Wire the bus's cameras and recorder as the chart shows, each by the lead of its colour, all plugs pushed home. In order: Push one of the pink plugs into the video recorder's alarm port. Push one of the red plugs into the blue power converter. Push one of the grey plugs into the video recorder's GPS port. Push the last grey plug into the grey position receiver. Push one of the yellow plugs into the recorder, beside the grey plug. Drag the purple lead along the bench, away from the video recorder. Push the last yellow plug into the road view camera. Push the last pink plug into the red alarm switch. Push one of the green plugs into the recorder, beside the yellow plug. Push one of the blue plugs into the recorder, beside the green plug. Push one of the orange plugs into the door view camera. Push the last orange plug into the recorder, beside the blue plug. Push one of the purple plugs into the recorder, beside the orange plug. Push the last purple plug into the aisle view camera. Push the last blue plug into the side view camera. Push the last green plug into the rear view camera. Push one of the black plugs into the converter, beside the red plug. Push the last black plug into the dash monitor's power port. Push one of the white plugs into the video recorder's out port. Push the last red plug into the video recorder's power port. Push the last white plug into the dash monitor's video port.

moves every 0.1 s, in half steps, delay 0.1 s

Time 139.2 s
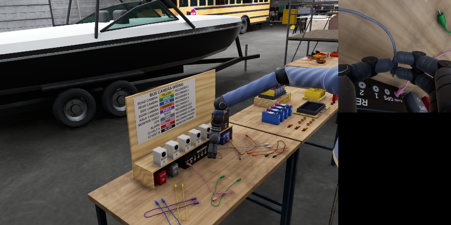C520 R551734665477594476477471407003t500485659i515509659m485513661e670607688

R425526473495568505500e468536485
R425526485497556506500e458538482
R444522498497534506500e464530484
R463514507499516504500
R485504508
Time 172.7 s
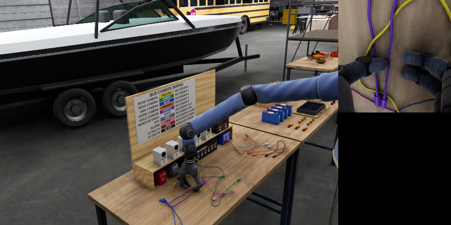C520 R516749607500600500427500568021t500477658i515521660m485521660e607622651

Rt500504500i500495500m500495500
Rt500504500i500495500m500495500
Ri500495500m500495500
Rt500504500i500495500m500495500
Rt500504500i500495500m500495500
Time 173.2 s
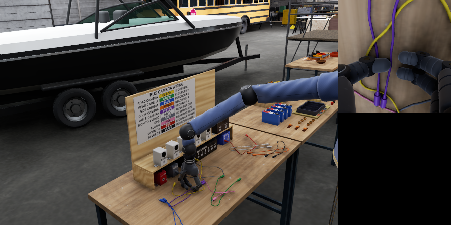C520 R516749607500600500427500568008t500482659i515514660m485513660e607622651

Rt500504500i500495500m500495500
Rt500504500i500495500m500495500
Rt500504500i500495500m500495500
Rt500505500i500495500m500495500
Rt500505500i500495500m500496500
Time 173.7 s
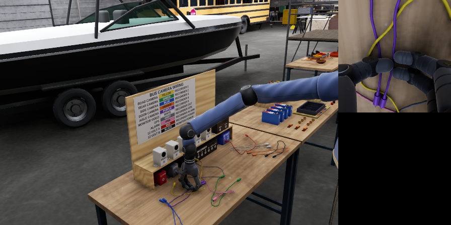C520 R516749607500600500427500568000t500487659i515507660m485505660e607622651

Rt500505500
R502500500t500502499i500498499
Rt500503497i500497498m500497498
hold
Rt500504498
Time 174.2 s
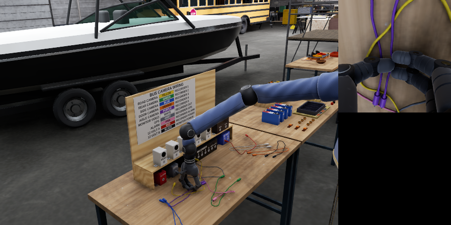C520 R516749607500600500427500568000t500488659i515505660m485504660e607622651

hold
hold
hold
hold
hold
hold
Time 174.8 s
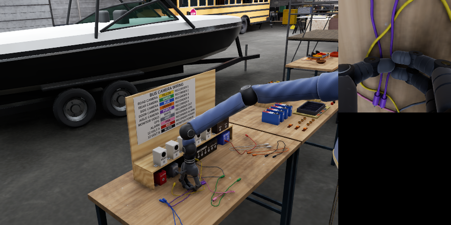C520 R516749607500600500427500568000t500489659i515505660m485504660e607622651

hold
hold
hold
hold
hold
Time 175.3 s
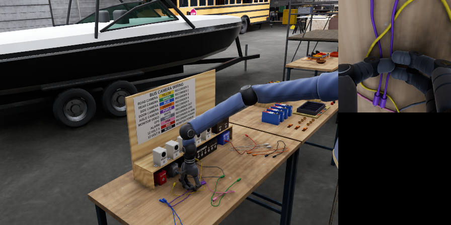C520 R516749607500600500427500568000t500489659i515505660m485504660e607622651

R502494498
R502488498
R502480498e494488499
R502470498
R500458498
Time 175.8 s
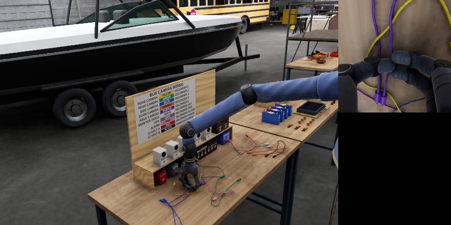C520 R516745608500600500427500568000t500489659i515505660m485504660e607620652

R503452496
R500454498
R502464498
R500480498
hold
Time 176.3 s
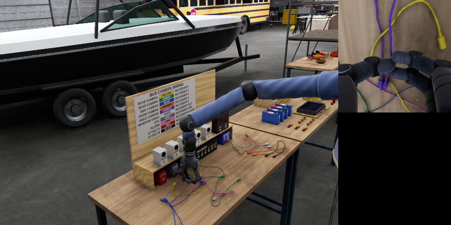C520 R516736608500600500427500568000t500489659i515505660m485504660e608616654

hold
hold
R504480486
R504466472502498500500
R504456444502494500500
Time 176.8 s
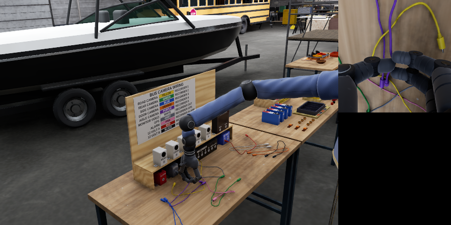C520 R516733605500600500426500568000t500489659i515505660m485504660e608615653

R504460418500492500500e469486475
R503474399500490500500e459486464
R502492391500490498500e452480454
R504514393500490498500e449494446
R501526397500490500500e456512445
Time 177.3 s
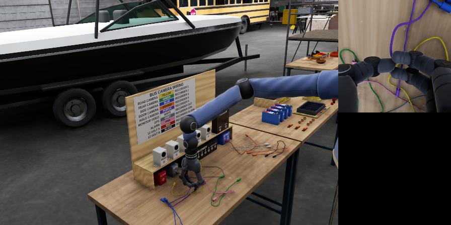C520 R517730581500600500421500561000t500489659i515505660m485504660e598610644

R503542401500492500500e460534441
R502548405500494500500e464536442
R503552415498494500500
R500550429
R501540452500496502500
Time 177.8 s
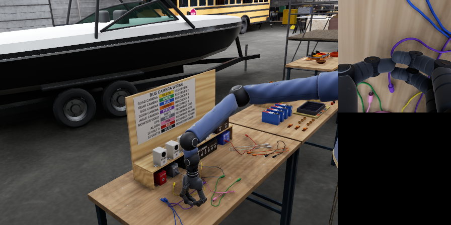C520 R517743559501600500418501557000t500489659i515505660m485504660e589619630

R500526470
R502512488
hold
hold
hold
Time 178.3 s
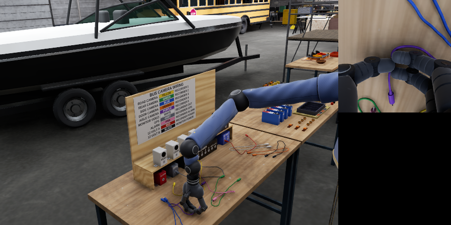C520 R517746555500600500417500556000t500489659i515505660m485504660e588622627

Rt500503498i500498499m500498499
Rt500499499i500502500m500503500
Rt500493499i500511500m500511500
Rt500488500i500516500m500516500
Ri500514500m500514500
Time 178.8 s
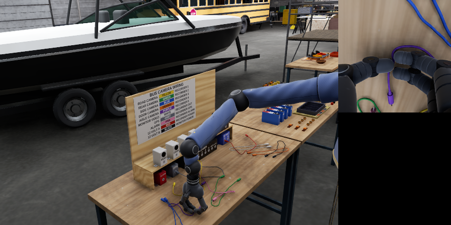C520 R517746555500600500417500556008t500483658i515514660m485513660e588622627

hold
hold
hold
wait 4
R503494496
R503486496
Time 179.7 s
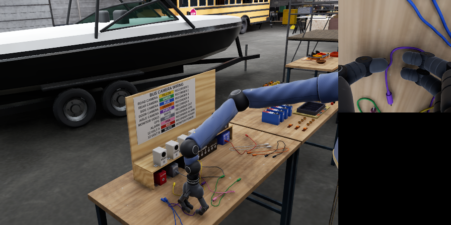C520 R517746555500600500417500556022t500477659i515522660m485521660e588622627

R500476498
R500458498
R502446498e495470505
R502444498
R502452498
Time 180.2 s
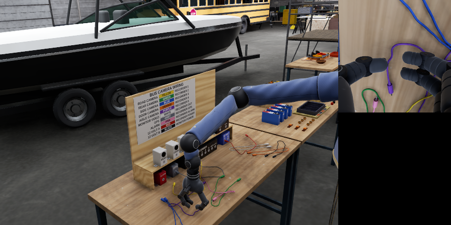C520 R517736555499600500417499556022t500477659i515522660m485521660e588616629

R503470496500500498500
hold
hold
hold
R495490518502494500500
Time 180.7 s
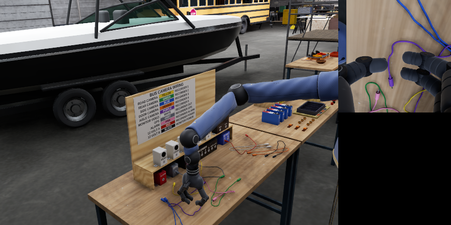C520 R517733555500600500417500556022t500477659i515522660m485521660e587614630

R488484539502486500500
R478478565504476501500
R471478585506468499500e504466517
R465482596508462501500e505462519
R465484600510458501500
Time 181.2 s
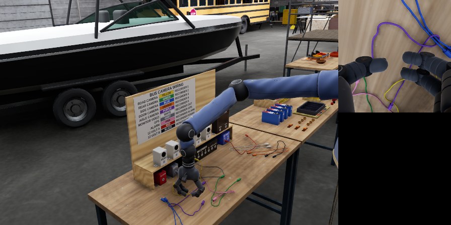C520 R510729573499600504406498535022t500477659i515522660m485521660e589607635

R467490602510456501500
R465494602510456503500
R464502604509458505500e513482520
R467506600509462505500e511484518
R468508592507466505500e508492513
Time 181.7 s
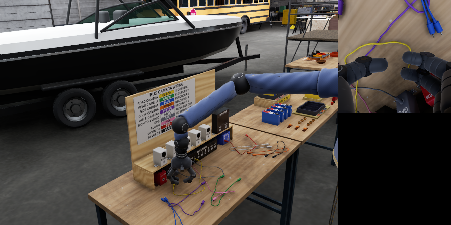C520 R501729601494599511400495497022t500477659i515522660m485521660e592600640

R474514581505472505500
R481516560504480503500
R491516533504490503500
R497508510502496502500
hold
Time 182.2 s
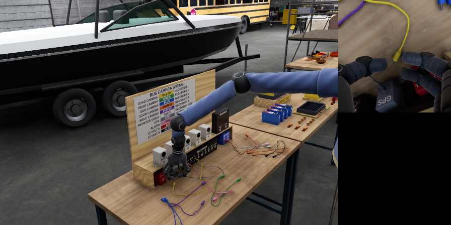C520 R496733614491599512402493482022t500477659i515522660m485521660e594601643

hold
hold
R494510499502502502500
R486524500503502505500
R482538499505504505500
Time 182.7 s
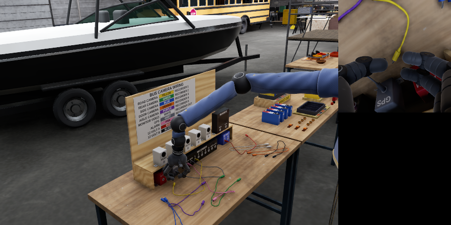C520 R495736615490599513402492483022t500477659i515522660m485521660e594603641

R482542499503504505500
R488544498503504505500
R494536499e491526480
R500526498
R502516498
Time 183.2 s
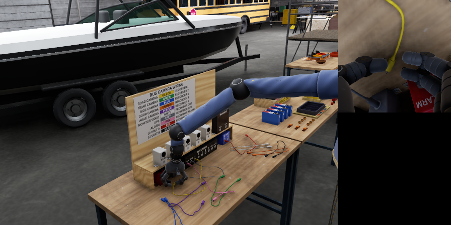C520 R491746615488598516402490485022t500477659i515522660m485521660e591609637

R502510498
R500504498
hold
hold
Rt500506500i500495500m500495500
R501496496
